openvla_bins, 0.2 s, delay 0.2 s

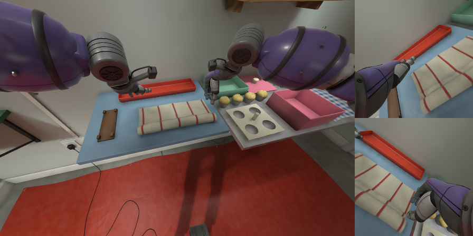R 135 -79 484, 5 79 62, -22 -59 77, 23, tips 15 28 125, 21 65 125, 4 65 125, -12 66 122. L -138 -30 439, 4 78 62, 23 60 -77, 29, tips 59 -103 74, 26 -142 98, 5 -153 102, -17 -140 103. Base. Camera 398, 0 -67 -75

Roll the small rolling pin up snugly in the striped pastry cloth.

139 118 134 134 127 129 134 128 120 128 128 136 128 128 136 128 128 135 128 142 135 129 142 126 127 77 126 127 128 128 128 128 128 128 128 128 128 128 128 128 128
